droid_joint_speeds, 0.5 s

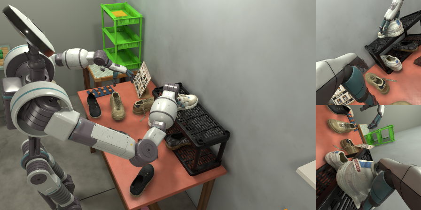R joints 64 25 -54 87 57 -53 -53, 836 16 334, 64 -3 -77, 6 100 1, 119, tips 21 -11 153, 30 129 154, 6 130 155. L joints 14 65 -10 119 52 -54 20, 602 389 305, 17 -4 -98, -95 25 -18, 110, tips 21 7 153, 30 -123 155, 5 -123 155. Torso joints 561. Base. Camera -20 -1189 1399, 40 69 -61, 88 -46 7

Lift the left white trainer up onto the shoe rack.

[0.03, 0.09, 0.04, 0.34, -0.08, -0.20, 0.26, 0.00, 0.000, 0.000, 0.000, 0.000, -0.003, 0.000, 0.000, 0.000, 0.000, 0.37, -0.20, -0.37, -0.06, -0.04, -0.12, -0.37, 0.00, 0.000, 0.012, -0.002, 0.000, -0.010, -0.002, 0.000, -0.010, 0.000, 0.000, 0.000, 0.000, 0.000]
